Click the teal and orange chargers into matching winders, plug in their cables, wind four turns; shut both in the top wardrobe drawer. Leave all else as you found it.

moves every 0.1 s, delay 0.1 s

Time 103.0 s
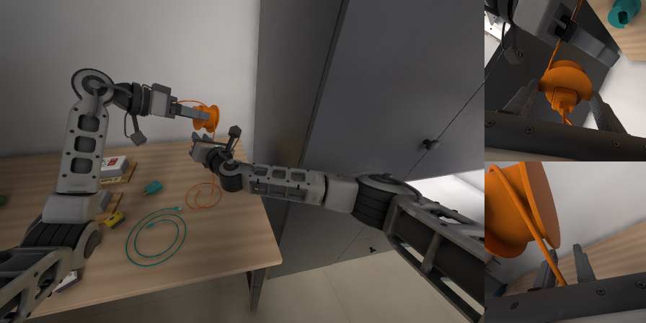C538 R468571366447500584575545548025e566565298 L474552358575545548437529572078e427581284 E500539

hold
hold
L500500499500500500500
hold
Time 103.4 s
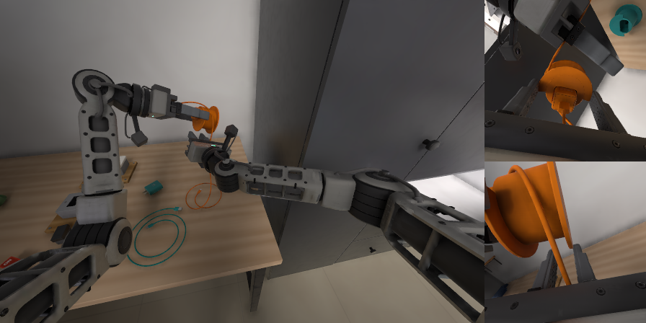C538 R466571365446500584575545548025e564565298 L474553358575545548436536567078e437583286 E500539

hold
R506500490500500500519
R513500479
R520500468 L501499500
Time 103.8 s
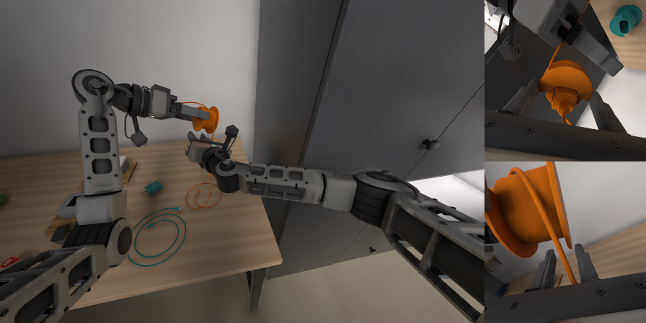C538 R467571364446500584575545548044e566565298 L474553358575545548436536567078e437583286 E500539

R524500463500500501500
R524499465498500504500
R522498473495500509540
R517497488492500517540
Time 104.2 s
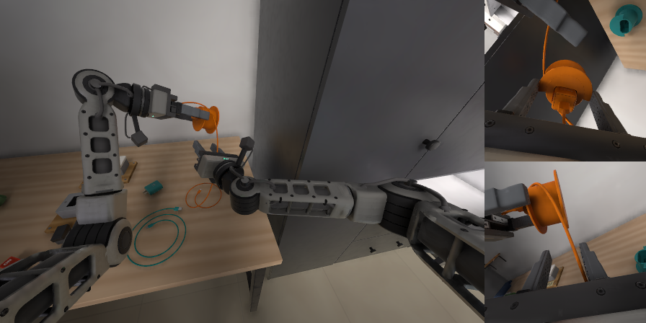C538 R477570349446500584574548547044e578568295 L474553358575545548436536567078e437583286 E500539

R513496502489499524524
R510495508487499526500
R511495508487499526500e506513489
R511495508487499526500
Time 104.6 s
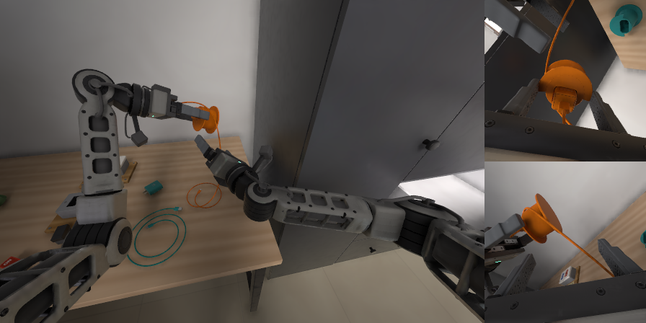C538 R482569347446497584558571540098e583575289 L474553358575545548436536567078e437583286 E500539

R511496508487499527500
R511496508487500527500
R512496508487500526500
R511495508487499526500
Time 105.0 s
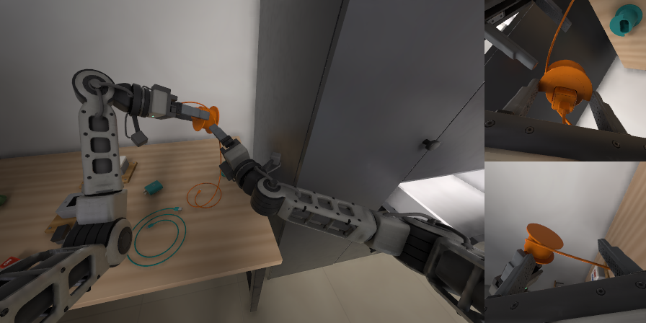C538 R488567351447492585519596521098e585581283 L474553358575545548436536567078e437583286 E500539

R511495508487499526500
R511495508487499526500
R510495508488499526500
R506495513489500523500e490509495
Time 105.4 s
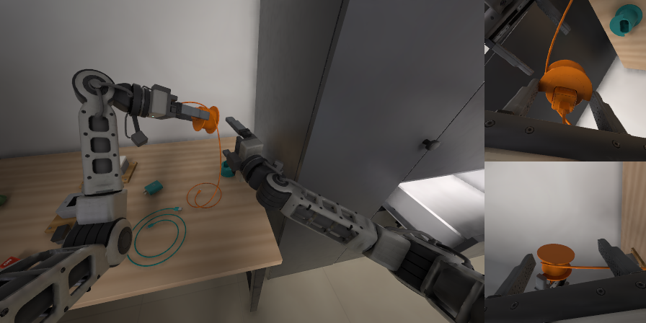C538 R493565355450489586480598501098e584588278 L474553358575545548436536567078e437583286 E500539

R499494519491500518500
R487492528495500510500
R477492532
R473489519
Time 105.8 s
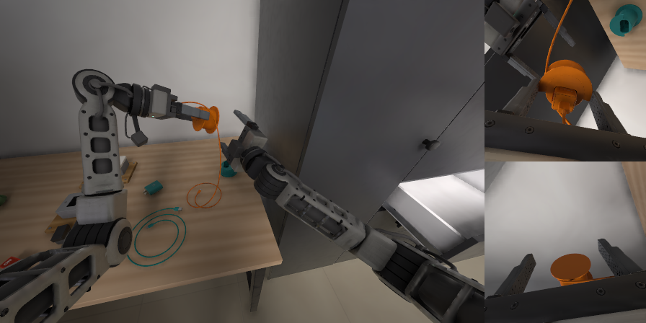C538 R492562363453488587455589488098e576590279 L474553358575545548435536567078e437583286 E500539

R473487501500500500500
R477487491
R482489490500500500486
R490494494
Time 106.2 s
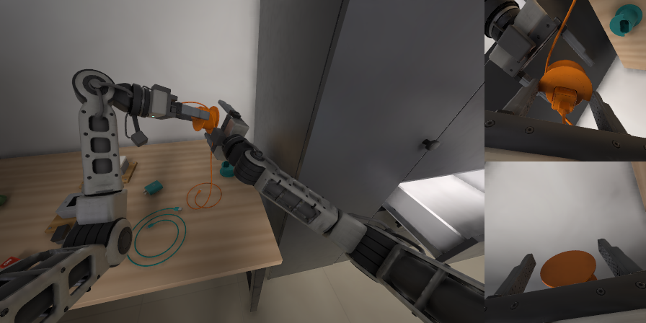C538 R482558367453488587454588488098e566587284 L474553358575545548435536567078e437583286 E500539

hold
hold
hold
hold
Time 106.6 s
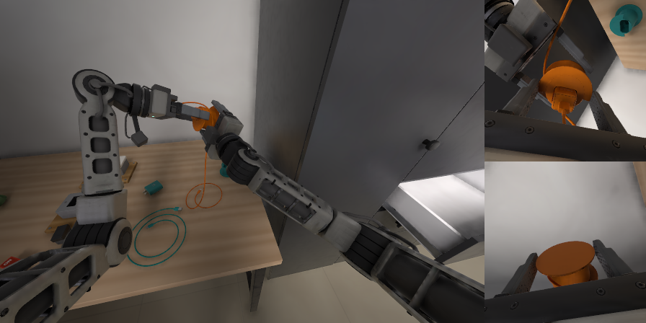C538 R478556365453488587454588488084e564586285 L474553358575545548436536567078e437583286 E500539

hold
hold
R500500500500500500460
R500500500500500500460
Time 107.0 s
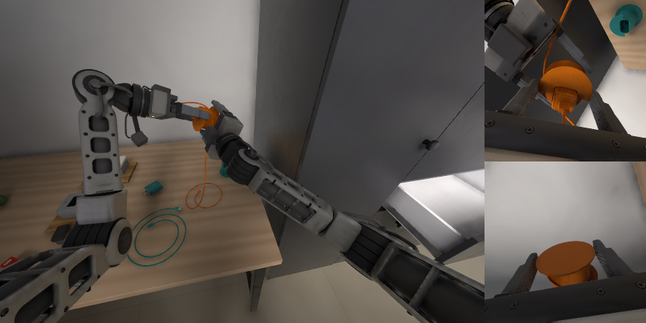C538 R478556365453488587454588488084e564586285 L474553358575545548436536567078e437583286 E500539

R500500500500500500460
R500500500500500500490
R500500500500500500490 L500500500500500500532
R500500500500500500490
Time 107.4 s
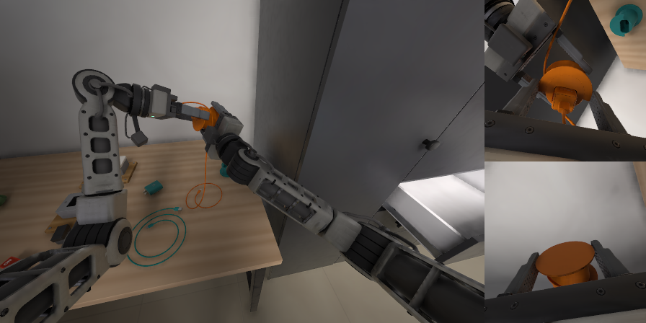C538 R478556365453488587454588488078e564586285 L474553358575545548436536567079e437583286 E500539

hold
hold
hold
R500499500497498498500 L500500500511506507500
R499500499491494494500 L500500500528517518500
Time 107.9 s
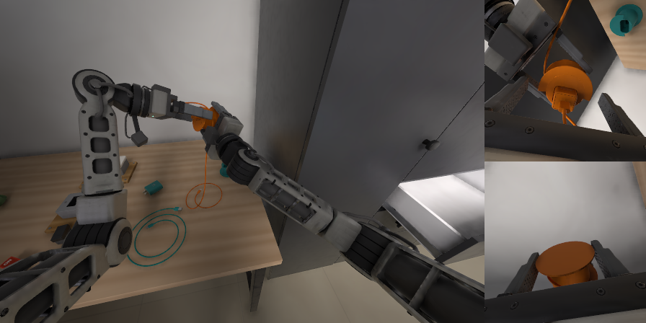C538 R478556365452489587455588487078e564586285 L474553358575545548436534569110e437583286 E500539

R499501499488492492500 L500500500538523524500
R499502499487492492500 L500500500541525526500e485498498
R499503500486492492500 L500500500542525526500
R499502499486492491500 L500500500543525526500
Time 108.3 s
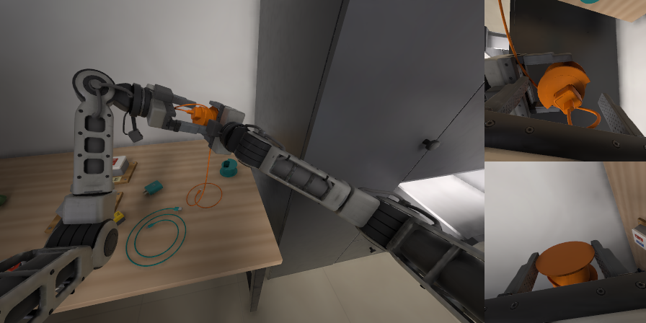C538 R478556365443509582468589467078e571575292 L475552358575546548463469588110e431582285 E500539

R500502499486492491500 L499500499542526526500
R500502499486492492500 L499500499542526527500
R500502499486492492500 L500500500542525526500e489496498
R500502498486492492500 L500500500542525526500
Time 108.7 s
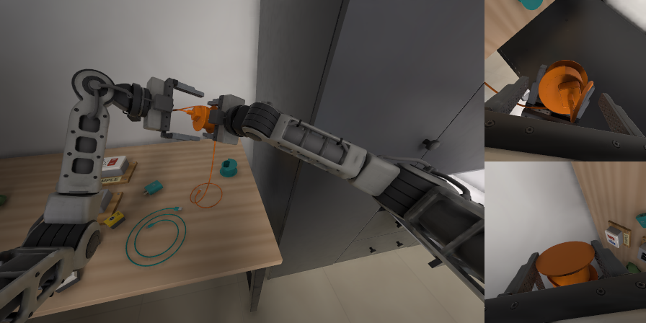C538 R478557365437530572482584449078e576560298 L474553358575546547509421561110e424580284 E500539

R500501498486492492500 L500500500542525526500
R499501498486492492500e495474506 L500499500543525526500
R499500498490494494500 L500499500542525526500
R499500498495497498500 L500500500542525526500e492496499
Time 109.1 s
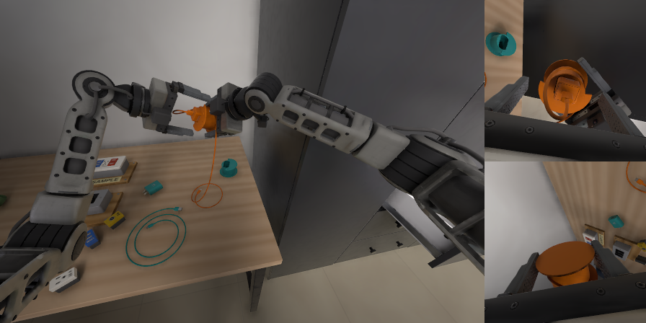C538 R478558364435553554501572430078e575548301 L474553358575545548558420485110e419579283 E500539

L500500500542526526500
R500500500 L500500500542526527500
L499500500542525526500
L500500500542525526500e494498498
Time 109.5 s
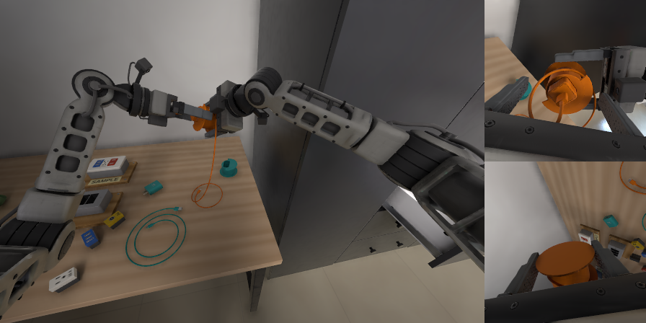C538 R477558364434555552503570429078e575546302 L474553358575546548562475426110e415576282 E500539

L500500500543525526500
L500500500543526526500
L500500500542525526500
L500500500542525527500
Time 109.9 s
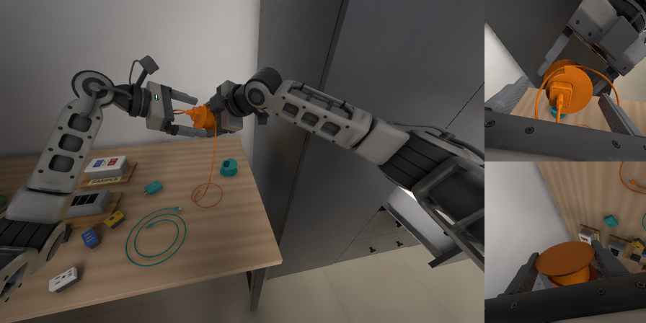C538 R477558364434555552503570429078e575546302 L474552358575545548526547415110e412575281 E500539

L500500500542525527500e496497499
L500500500542525526482
L500500500542526526500
L500500500542525526500
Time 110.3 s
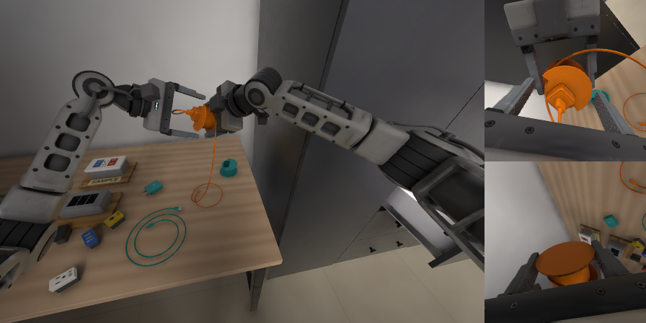C538 R477558364434555552503570429078e575546302 L474553358575545548472588461092e410573281 E500539

L500500500531518520500
L500499499514509509500
hold
L500500500500500500460
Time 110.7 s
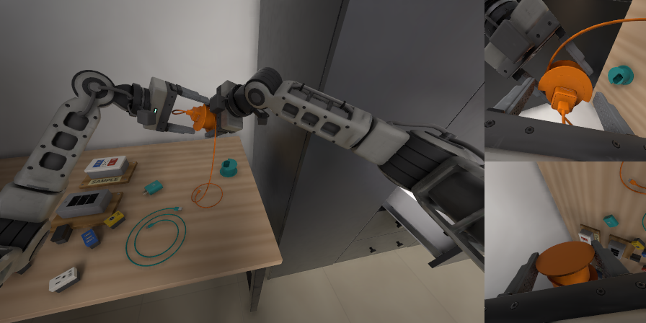C538 R477558364434555552503570429078e575546302 L474552358575545548448585502092e408571280 E500539

L500500500500500500460
L500500500500500500460
L500500500500500500490
R500500500500500500510 L500500500500500500490
L500500500500500500490
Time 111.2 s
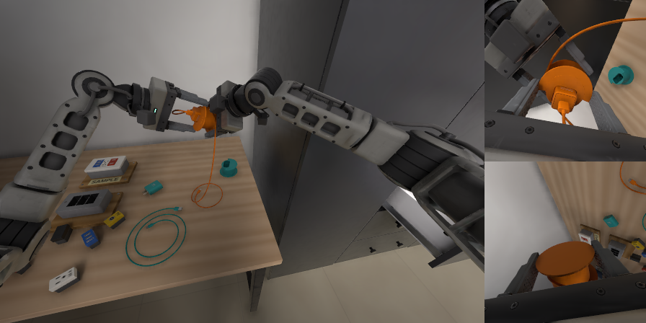C538 R477558364434555552503570429078e575546302 L474552358575545548448585502078e408571280 E500539

hold
R500500500502501501500 L500500500489493493500
R499499500504502502500 L500500500473483483500e505504501
R499499500506503503500 L501499500462477476500
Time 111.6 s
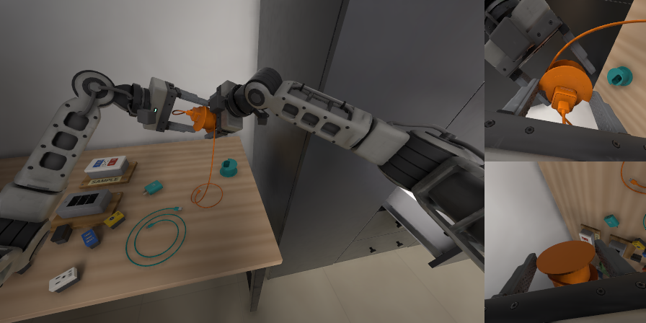C538 R477558364434554553502571430088e575547302 L474553358575545548451587494078e408571280 E500539

R499498500506504504500 L500499500459476474500
R499499500506504504500 L500500500459476474500
R499499500506504504500e503507498 L500500499459475474500
R500498500506503504500 L500499500459475475500e507506501
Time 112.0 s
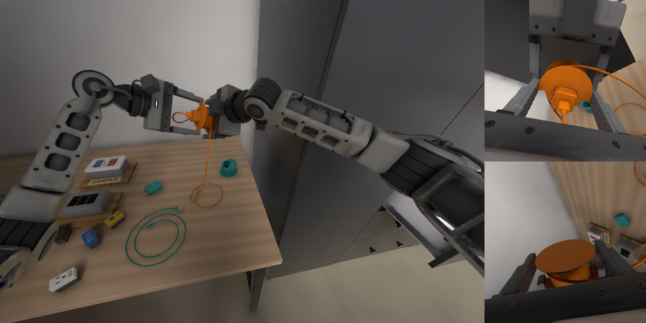C538 R477557364435546560494577436088e576550301 L474553358575545547496575434078e410573281 E500539

R500499500506503504500 L500499500459475475500
R500499500507504504500 L500500500459475474500
R499498500507504504500 L500500500459475474500
R499498500506504504500 L500500500459475474500
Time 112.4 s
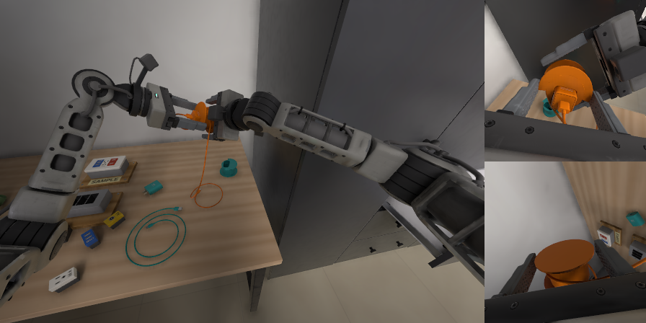C538 R477557364436536568486582444088e577554300 L474552358575546548545517413078e413575282 E500539

R500499500506504504500 L500500500459475474500e510506502
R500499501506503504500 L500500500459476474500
R500499501506503504500 L500499500459476474500
R500499500506504504500 L500499500459475475500
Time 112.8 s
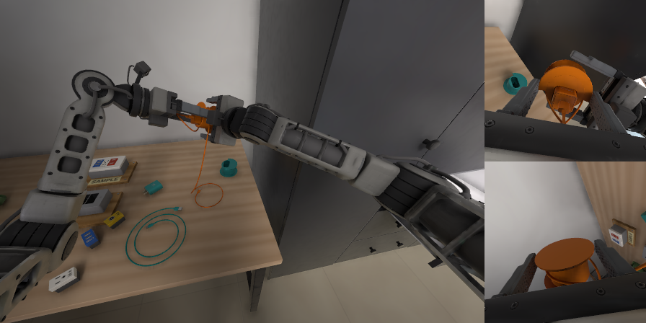C538 R477556364438525574478585453088e576560298 L474552358575545548566448446078e416577282 E500539

R500499500506504504500 L500500500459475475500e511505502
R501499501506504504500 L500500500459475474500
R501500501507504503500 L500500500459475474500
R501500500507504504500 L500499500459475474500
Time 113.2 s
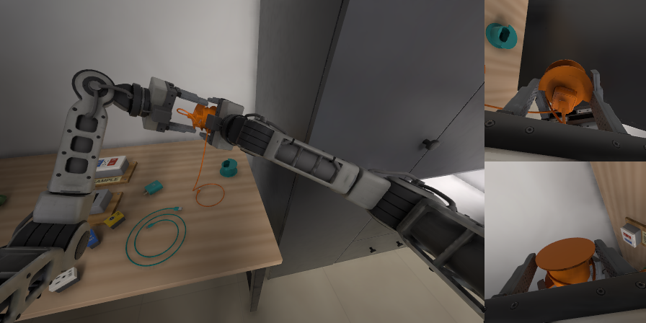C538 R477556364441515579471588462088e574567296 L474553358575545548545412513078e420579283 E500538

R501499500506504504500 L500499499459476474500e514505502
R501499500506503504500 L500500500459476474500
R501499501506503504500 L501500500459475475500
R501500501506504504500 L501500500458475475500
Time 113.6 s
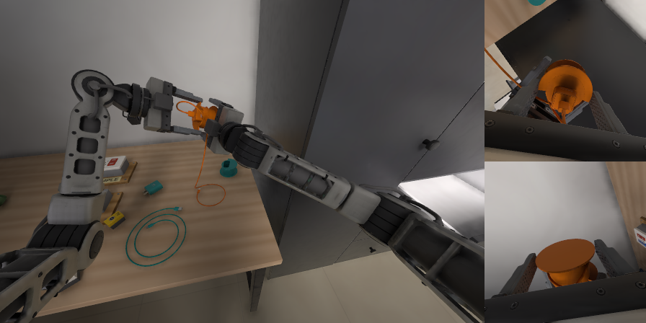C538 R477555364445505583465589471088e572574292 L474552358576545548502425566078e426581284 E500539

R501499500506504504500 L500500500459475474500
R501499500506504504500 L500500500459476474500e518504503
R501500501506504504500 L500500500459476474500
R501500501505503503500 L500499500470482481500
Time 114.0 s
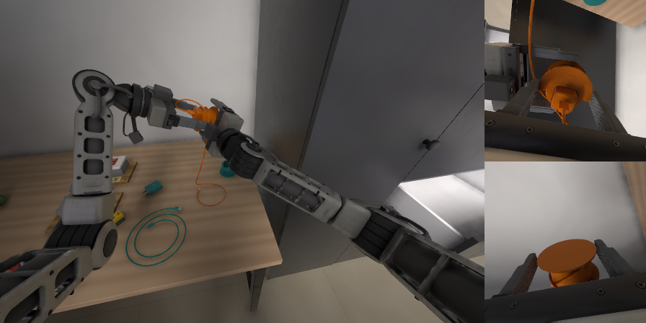C538 R478555365450493586457589483088e568581289 L474553358575545548449494586078e432582285 E500538

L500499500486491491500
hold
hold
R500500500500500500460
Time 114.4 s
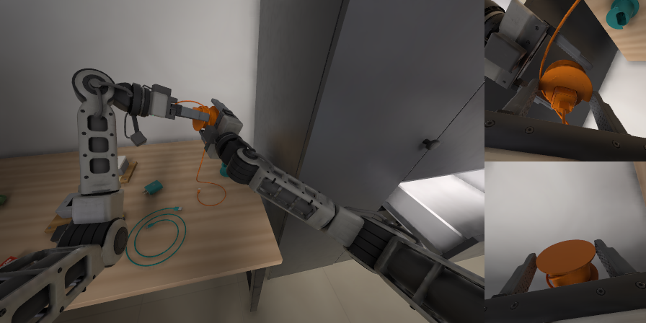C538 R478555365452488587454588488088e566584287 L474552358575545548437526573078e435583286 E500539

R500500500500500500460
R500500500500500500460
R500499500500500500490
R500499500500500500490 L499500500500500500514
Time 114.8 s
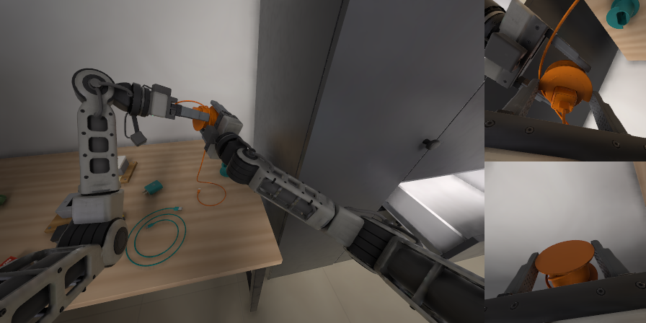C538 R478555365452488587454588488078e566584287 L474552358575545548438526574078e435583286 E500539

R500499499500500500490
hold
R500500500498499499500 L501500500511507507500
R500501500495497497500 L501500500528517518500
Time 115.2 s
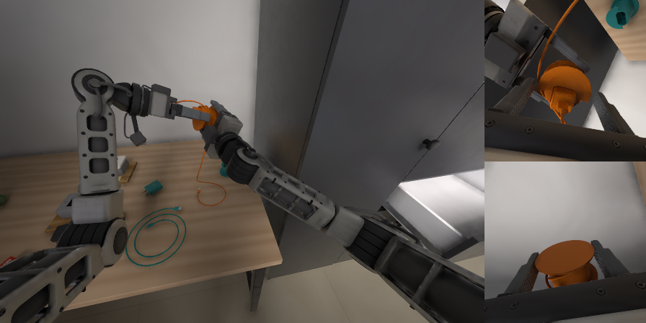C538 R478555365452488587455588488078e566584287 L474552358575545548438526574092e435583286 E500539

R500501500493496495500 L500500500539523524500
R499501499493495495500 L500500499542525526500e486498497
R499500499493495496500 L500500499542525526500
R500501500493496496500 L500500500542525526500
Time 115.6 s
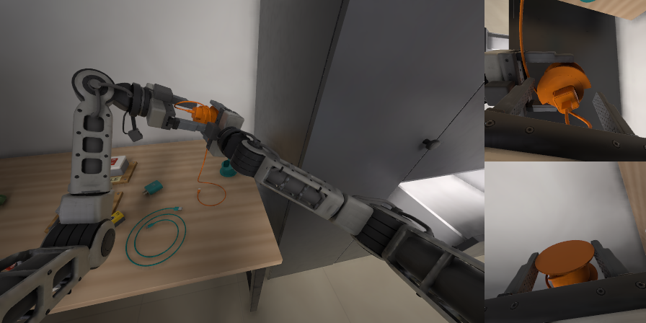C538 R478555365447498585461589478078e570578291 L474552358575545548464468587092e429582285 E500539

R500501500493496495500 L499500500542525526500
R499501500492495495500 L499500500542525527500
R500500500492495496500e509476510 L500500500543525527500e490496498
R500500499493496496500 L501500500543526526500
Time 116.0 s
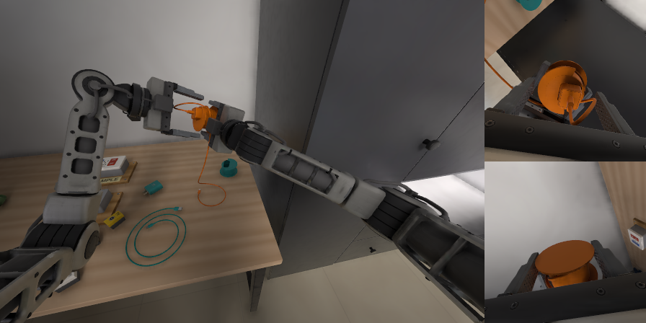C538 R478556365442511581469589465078e574570295 L474553358575546548517417553092e423580283 E500539

R500501499493496495500 L500500500542526526500
R499501499493496495500 L499499500542525526500
R500500500493496496500 L500500500542525526500
R500501500492495496500 L500500500542525526500e493496499
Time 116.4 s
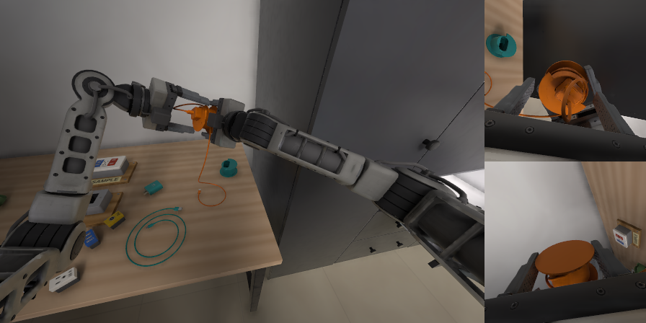C538 R477556364438524575478586454078e576561298 L474553358575545548559421483092e418578282 E500539

R500500499492495496500 L500500500542525526500
R500500499493496495500 L500500500542525527500
R500500499493496495500 L500500500542525527500
R500501499493496496500 L500500500542526526500
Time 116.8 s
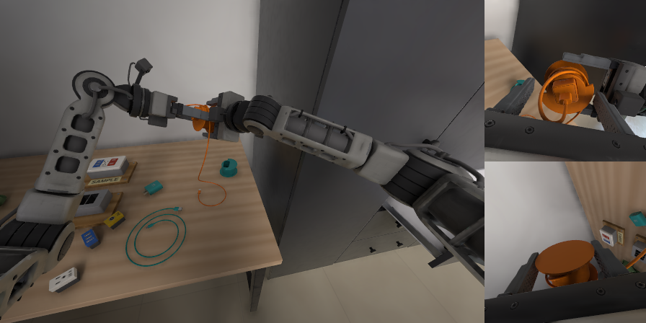C538 R477557364436536567487582444078e578553300 L474553358575546548562477425092e414576282 E500539

R500501499493495496500 L500500500542526526500e495497499
R500501499493495496500 L500500500542525526500
R499500499492496496500 L500499499542525526500
R499500499492496495500 L500499499542526526500
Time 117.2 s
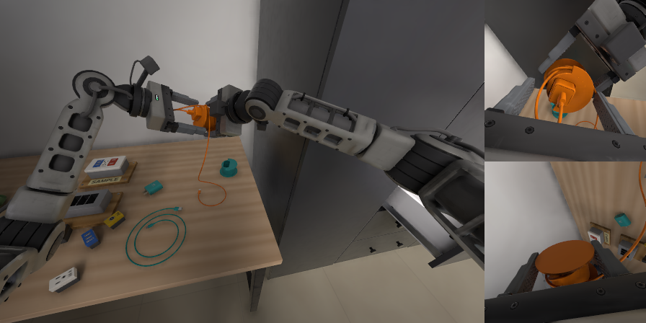C538 R477557364434546560495576436078e577547301 L474553358575545548531540414092e411574281 E500539

R500500499495497496500 L500500500542526527500
L500500500542525527500e497498499
L500500500543525526500
R500499500500500501500 L500500500542525526500
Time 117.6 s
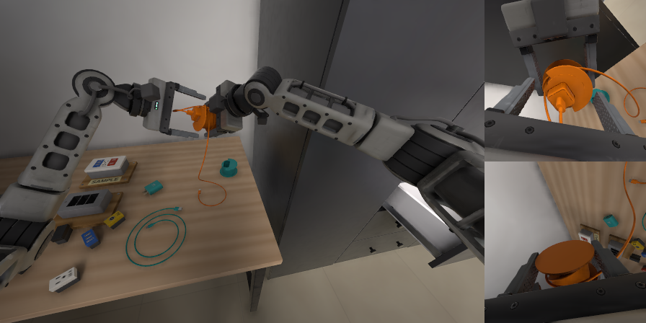C538 R477558363435555552503570429078e575543302 L474552358575546548471588462092e409572281 E500539

L499500500531519519500
L500500500514509509500
hold
L500500500500500500460
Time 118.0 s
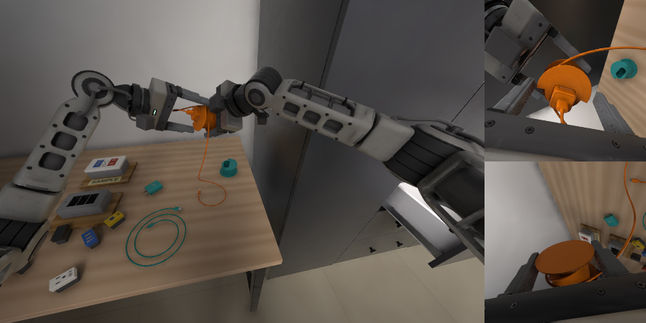C538 R477557363434555552503570429078e575544302 L474553358575545548443582512092e407571280 E500539

L500500500500500500460
L500500500500500500460
L500500500500500500490
R500499499500500500510 L500500500500500500490
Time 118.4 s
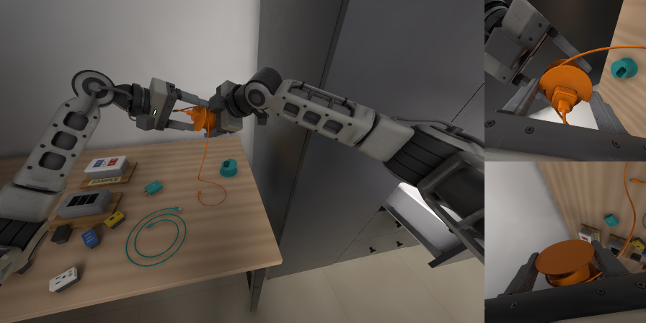C538 R477558363434555552502570429078e575544302 L474552358575545548443581512079e407571280 E500539

R500500500 L500501500500500500490
hold
R500501500501501500500 L500499500489493493500
R500500500504502502500 L500498500472483483500
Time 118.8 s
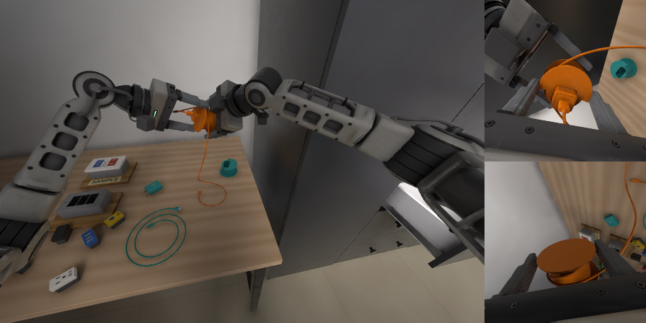C538 R477557363434554552502571429088e576544302 L474553358575546548444582510079e407571280 E500539

R500500501506503504500 L500499499462477476500e506505502
R500500501506504504500 L500500500459475474500
R500499500506504504500 L500500500458475473500
R500499500506504504500 L500499500458475473500
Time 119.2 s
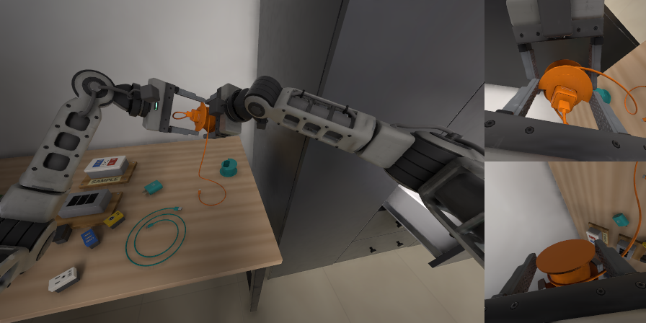C538 R477557364434546559495576435088e577546301 L474552358575546548482584448079e409572281 E500539

R500499501506504504500e502508498 L501500500458475474500
R500499501506504504500 L500499500458475474500
R500499500506503503500 L500499500458474474500e508506501
R500499500506503503500 L500500500458474474500
